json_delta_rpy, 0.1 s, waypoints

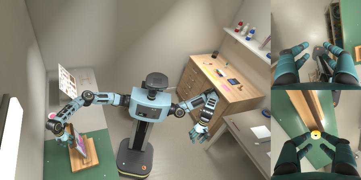R 475 -512 414, -5 24 -97, -8 97 24, 22, tips 18 -19 131, 19 20 130, -19 19 130, -19 -18 130. L 340 335 552, 31 0 -95, 26 -96 9, 36, tips 19 26 131, 19 -26 131, -19 -26 131, -19 26 131. Base. Camera 1033 -101 1589, -71 -2 -70, -15 98 12

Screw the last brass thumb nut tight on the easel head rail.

{"right": {"position": {"x": 0.3, "y": -2.0, "z": 0.0}, "rotation": {"roll": -1.4, "pitch": 1.7, "yaw": -7.3}, "grip": 0.22, "thumb": {"thumb_x": 0.0, "thumb_y": 1.1, "thumb_z": 0.0}, "index": {"index_x": 0.0, "index_y": -0.3, "index_z": 0.5}, "middle": {"middle_x": 0.0, "middle_y": -3.4, "middle_z": 0.5}, "ring": {"ring_x": 0.0, "ring_y": 2.8, "ring_z": 0.5}}, "left": {"position": {"x": 0.4, "y": -0.1, "z": 0.5}, "rotation": {"roll": -0.4, "pitch": -0.3, "yaw": -0.2}, "thumb": {"thumb_x": 0.0, "thumb_y": 0.2, "thumb_z": -0.1}, "index": {"index_x": 0.0, "index_y": -1.1, "index_z": 0.0}, "middle": {"middle_x": 0.0, "middle_y": 0.1, "middle_z": 0.0}, "ring": {"ring_x": 0.0, "ring_y": 0.7, "ring_z": -0.9}}, "base": {"forward": 0.4, "left": 0.4, "turn_left": 0.0}}
